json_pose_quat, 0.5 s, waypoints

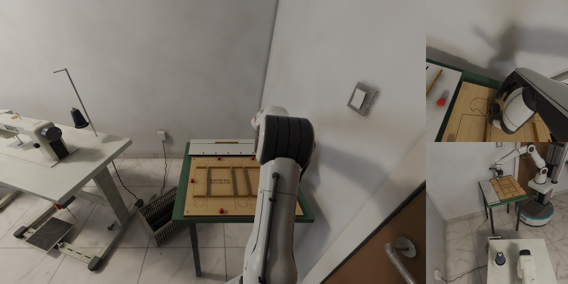R 494 -422 827, 9 9 -99, -68 -72 -13, 3, tips 25 49 155, 26 86 157, 9 62 105, -14 57 94, -30 56 84. Base. Head -23 36. Camera 22 121 1473, 75 -32 -59, -39 -92 0
{"arm": {"position": [0.494, -0.422, 0.827], "rotation": [0.059, -0.927, 0.371, -0.023], "gripper": 0.003, "thumb": [0.025, 0.049, 0.155], "index": [0.026, 0.086, 0.157], "middle": [0.009, 0.062, 0.105], "ring": [-0.014, 0.057, 0.094], "little": [-0.030, 0.056, 0.084]}, "base": [0.000, 0.000, 0.000], "head": [-0.400, 0.627]}

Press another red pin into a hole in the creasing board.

{"arm": {"position": [0.489, -0.427, 0.827], "rotation": [0.058, -0.927, 0.371, -0.023], "gripper": 0.004, "thumb": [0.025, 0.049, 0.154], "index": [0.025, 0.085, 0.156], "little": [-0.030, 0.056, 0.085]}}
